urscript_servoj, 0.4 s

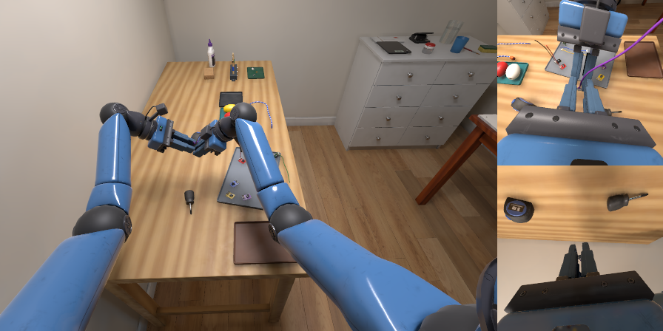R joints -11 47 68 36 -88 -68, 723 42 169, 26 65 -71, -96 15 -22, 11. L joints 2 56 52 54 -101 87, 720 64 199, 2 -79 -61, -96 15 -23, 18. Torso joints 580. Camera 110 -15 707, 69 -13 -72, -18 -98 0
servoj([-0.1912, 0.8270, 1.1883, 0.6306, -1.5303, -1.1819]) # right
rq_move(225) # right
servoj([0.0399, 0.9816, 0.9034, 0.9399, -1.7707, 1.5248]) # left
rq_move(207) # left
set_torso([0.580])

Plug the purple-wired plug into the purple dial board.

rq_move(235) # right
servoj([0.0317, 0.9764, 0.8924, 0.9351, -1.7540, 1.5163]) # left
